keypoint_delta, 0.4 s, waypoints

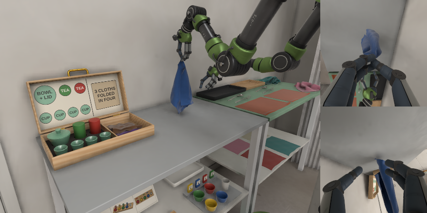R 286 306 1288, -54 72 -44, 49 -16 -86, 51, tips 0 -34 145, 12 34 146, -12 33 146. L 124 111 1147, -4 99 11, -61 -11 79, 0, tips 0 2 144, 12 -4 147, -12 -2 146. Base. Camera 1290, 0 32 95, 100 1 0

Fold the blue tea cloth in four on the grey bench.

R511501507501504506504502498t500499501i500500500m500501500 L538495494499497513502499504t500479487i500519490m500515492 B500500500
